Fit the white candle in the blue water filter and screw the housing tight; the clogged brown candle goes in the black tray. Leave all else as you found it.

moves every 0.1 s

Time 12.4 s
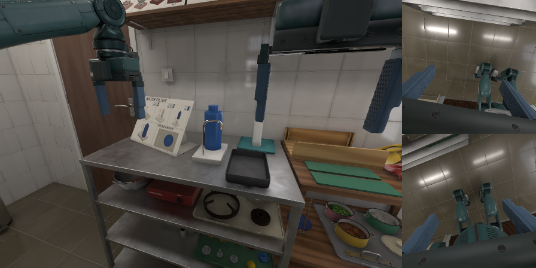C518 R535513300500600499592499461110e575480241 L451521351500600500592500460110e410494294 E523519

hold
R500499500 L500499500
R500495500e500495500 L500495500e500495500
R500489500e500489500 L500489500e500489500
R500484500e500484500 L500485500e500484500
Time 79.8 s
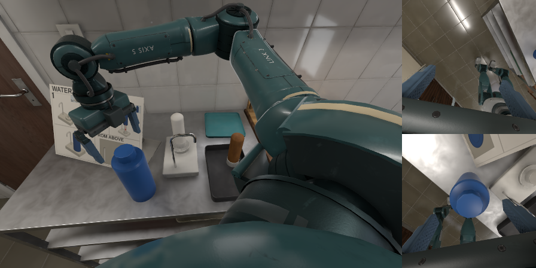C542 R448578324500600500548500588110e518520350 L369512224500600500567500574110e409485167 E452543

R501526502
R500535502500500500497
R500539501
R500537500
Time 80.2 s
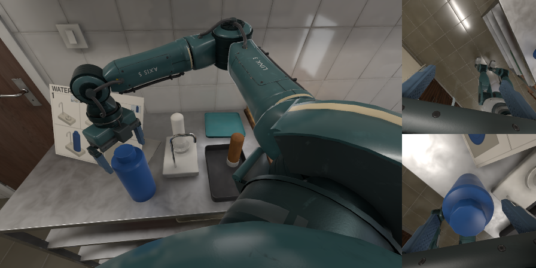C542 R448592325500600500548500588107e517526351 L369512224500600500567500574110e409485167 E452543

R501529500e497510501
R500517500
R500508500
hold
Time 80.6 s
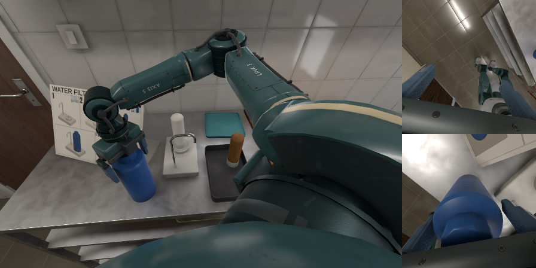C542 R448601325500600500548500588107e516530351 L369512224500600500567500574110e409485167 E452543

R500500500
R500500500500500500460
R500500500500500500460
R500500500500500500460
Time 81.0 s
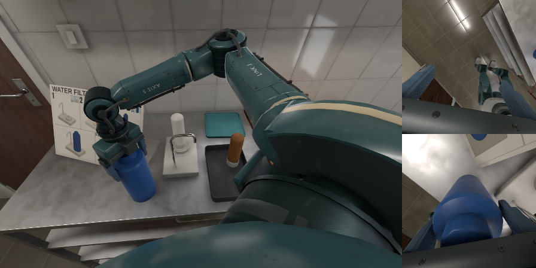C542 R448601325500600500548500588093e516530351 L369512224500600500567500574110e409485167 E452543

R500500500500500500460
R500500500500500500490
R500500500500500500490
R500500500500500500490
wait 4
R500493500
R500484500
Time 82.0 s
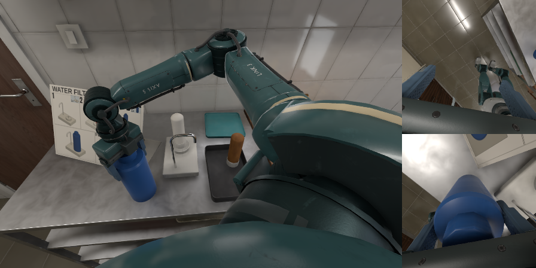C542 R448601325500600500548500588092e516530351 L369512224500600500567500574110e409485167 E452543

R500470501
R500458501
R500449502
R500446504e505475495
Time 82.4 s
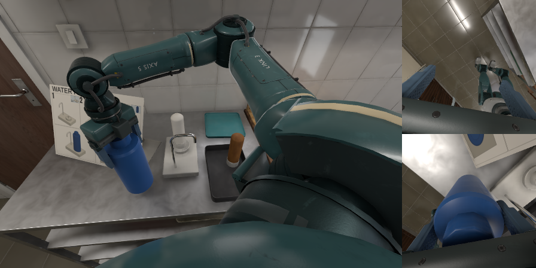C542 R448584325500600500548500588092e519523351 L369512224500600500567500574110e409485167 E452543

R501446507
R501448511
R503450518
R504455525
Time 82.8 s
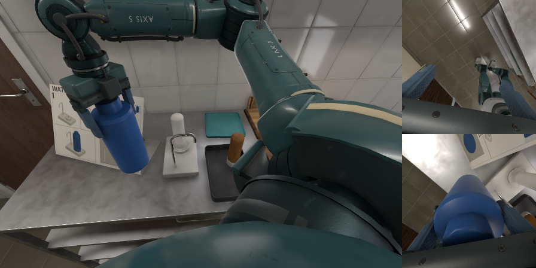C542 R449563329500600500548500588092e521514349 L369512224500600500567500574110e409485167 E452543

R506467534
R508477542e511495500
R514484546e515498501
R521486546e518501502
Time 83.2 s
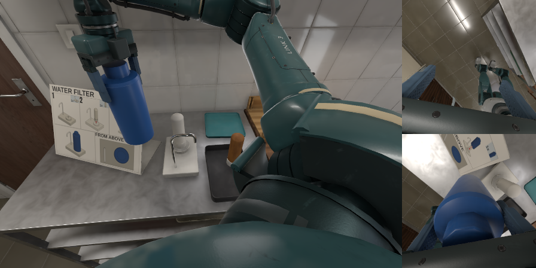C542 R453549347500600500548500588092e526512349 L369512224500600500567500574110e409485167 E452543

R529488542e523503503
R535487538e527501502
R540487532501502500500
R539490526500504500500
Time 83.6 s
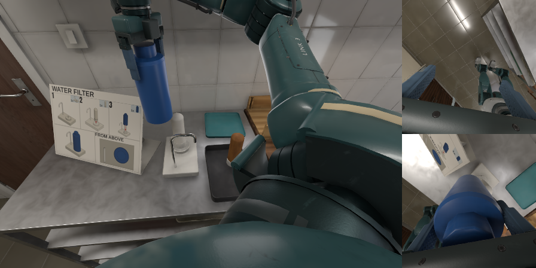C542 R468544364500600500549500587092e538513350 L369512224500600500567500574110e409485167 E452543

R532497520500501500500
R523505515500497500500
R513511508
R505513503
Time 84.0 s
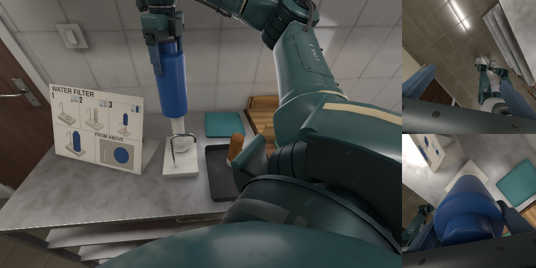C542 R478546371499600500548500588092e546516350 L369512224500600500567500574110e409485167 E452543

R501508500
R500502500
hold
hold
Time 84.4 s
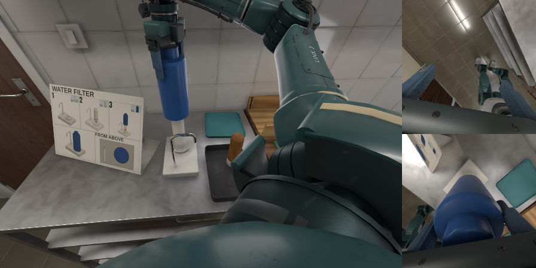C542 R479548371499600500548500588092e547517350 L369512224500600500567500574110e409485167 E452543

R500506500
R500515500
R500530500
R500541500
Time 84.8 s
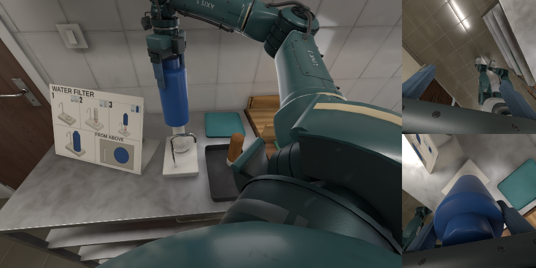C542 R478558372499600500548500588092e548520351 L369512224500600500567500574110e409485167 E452543

R501550500500500499500e508515502
R501551499e505514502
R501549499e504515502
R500545499e502515502
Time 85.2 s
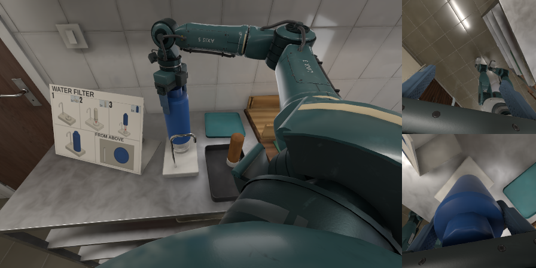C542 R478578371500600500548500588092e551527352 L369512224500600500567500574110e409485167 E452543

R500533500e502510501
R501520500e502504500
R500508499e501502500
R500501500
